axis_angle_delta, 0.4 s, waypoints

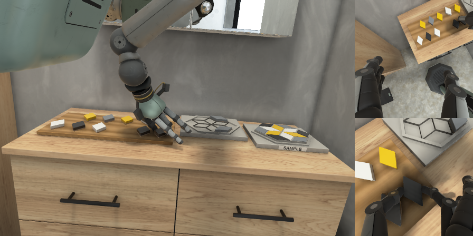R 567 -190 33, 42 -35 -84, -62 -78 2, 35, tips 0 -30 145, 23 99 132, 0 23 146, -23 97 134. L 425 265 333, 41 -13 -90, -51 -85 -11, 126, tips 0 76 145, 23 -74 147, 0 -74 147, -23 -74 147. Base. Camera -208 -209 315, 96 -4 -29, -2 -100 7

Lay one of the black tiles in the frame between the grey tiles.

right position: 1.2 -2.8 2.9; rotation: -0.38 0.82 0.43 1.1; gripper: 2.0; thumb: 0.0 0.5 -0.1; index: 0.0 -1.0 0.7; middle: 0.0 -0.5 -0.1; ring: 0.0 -0.7 0.5
left position: 0.0 0.0 0.0
base: 0.0 0.0 0.0
